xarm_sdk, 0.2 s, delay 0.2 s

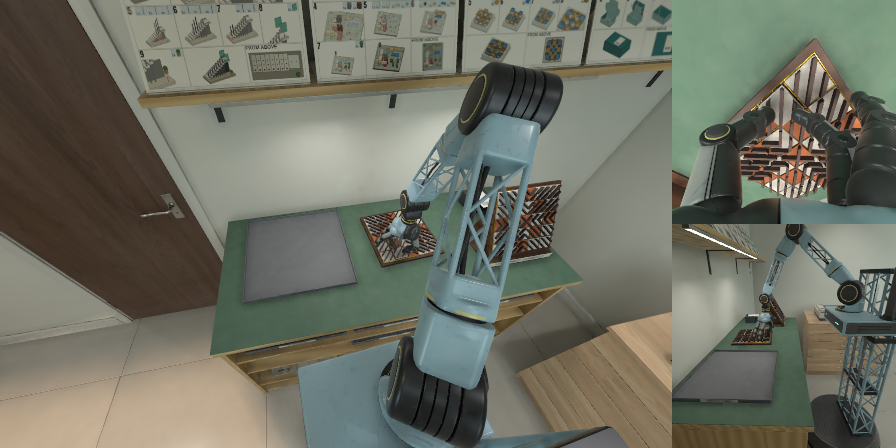R 587 -247 62, 1 -1 -100, 70 71 0, 21, tips 0 -24 176, 30 94 176, 0 20 178, -30 98 176. Base. Head -14 47. Camera 18 183 920, 66 -17 -73, -24 -97 0
arm.set_servo_cartesian([586.5, -246.9, 62.3, 180.0, 0.7, 135.3])
arm.set_gripper_position(118)
arm.move_thumb(0.0, -24.1, 175.7)
arm.move_index(30.3, 94.1, 175.9)
arm.move_middle(0.0, 20.4, 178.4)
arm.move_ring(-30.3, 97.6, 175.6)
base.move(0.0, 0.0, 0.0)
head.move(-14.2, 47.0)

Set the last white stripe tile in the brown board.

arm.set_servo_cartesian([586.2, -246.2, 52.4, 179.9, 0.8, 135.5])
arm.set_gripper_position(36)
arm.move_thumb(0.0, -16.5, 172.9)
arm.move_index(30.3, 94.2, 175.8)
arm.move_middle(0.0, 8.9, 174.3)
arm.move_ring(-30.3, 97.8, 175.5)
